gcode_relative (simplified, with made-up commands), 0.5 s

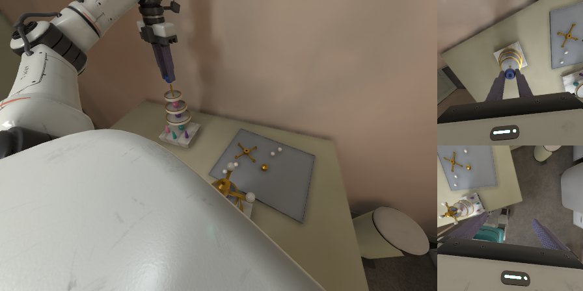R 325 -181 474, 0 0 -100, 0 -100 0, 128. L 402 607 309, 0 0 -100, 16 -99 0, 30. Base. Head 45 49. Camera 126 55 562, 47 46 -75, 70 -71 0

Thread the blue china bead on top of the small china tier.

T2 G91 G1 X-0.4 Y-0.6 Z-22.7 A0.0 B0.0 C0.0 S23.8
